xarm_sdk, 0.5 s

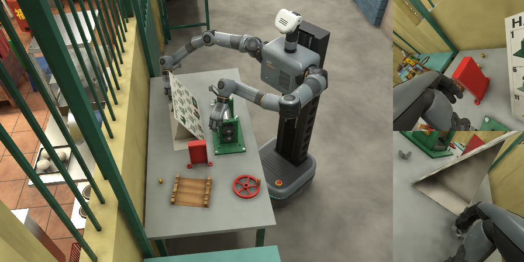R 458 -611 22, 0 0 -100, 60 80 0, 72, tips 17 2 124, 28 90 125, 6 91 125, -13 40 66. L 549 -38 216, 0 0 -100, -91 -41 0, 40, tips 17 -19 123, 26 -76 125, 6 -76 124, -13 -40 67. Base. Camera 1338 970 1547, -38 -57 -73, -78 62 -9
right.set_servo_cartesian([457.9, -611.4, 22.3, 179.8, 0.1, 143.4])
right.set_gripper_position(637)
right.move_thumb(16.8, 2.2, 123.7)
right.move_index(27.6, 90.5, 124.6)
right.move_middle(5.6, 90.8, 124.6)
right.move_ring(-13.1, 40.0, 66.4)
left.set_servo_cartesian([548.5, -37.6, 216.4, 180.0, 0.0, -65.5])
left.set_gripper_position(357)
left.move_thumb(17.1, -19.1, 123.2)
left.move_index(26.1, -75.5, 124.8)
left.move_middle(5.6, -76.2, 124.3)
left.move_ring(-13.1, -40.0, 66.8)
base.move(0.0, 0.0, 0.0)

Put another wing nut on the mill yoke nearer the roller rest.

right.set_servo_cartesian([457.9, -612.2, 15.6, 179.8, 0.3, 143.4])
right.set_gripper_position(577)
right.move_thumb(16.9, 5.7, 123.7)
right.move_index(27.1, 85.5, 124.6)
right.move_middle(5.6, 86.7, 124.5)
right.move_ring(-13.1, 40.0, 66.5)
left.set_servo_cartesian([548.3, -38.2, 216.3, 180.0, 0.0, -65.4])
left.set_gripper_position(376)
left.move_thumb(19.2, -16.8, 124.1)
left.move_index(26.2, -75.6, 124.8)
left.move_ring(-13.1, -40.0, 66.9)
base.move(-0.1, 0.0, 0.0)
